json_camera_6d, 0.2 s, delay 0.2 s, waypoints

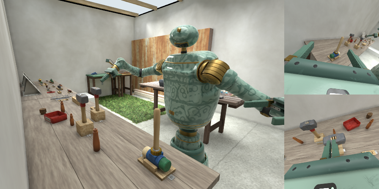R -298 -107 1091, -62 69 -37, -64 -17 75, 5. L 359 52 440, -100 5 6, 4 -30 95, 110. Base. Camera 452, 0 -97 -23
{"right": {"position": [-0.298, -0.107, 1.091], "rotation": [-0.449, -0.705, -0.549, -0.641, -0.173, 0.748], "gripper": 0.005}, "left": {"position": [0.359, 0.052, 0.440], "rotation": [-0.071, -0.954, -0.293, 0.044, -0.296, 0.954], "gripper": 0.110}, "base": [0.000, 0.000, 0.000]}

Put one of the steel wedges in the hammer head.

{"right": {"position": [-0.330, -0.096, 1.066], "rotation": [-0.455, -0.705, -0.543, -0.635, -0.171, 0.754], "gripper": 0.000}, "left": {"position": [0.359, 0.052, 0.440], "rotation": [-0.071, -0.954, -0.293, 0.044, -0.296, 0.954], "gripper": 0.110}, "base": [0.000, 0.000, 0.000]}
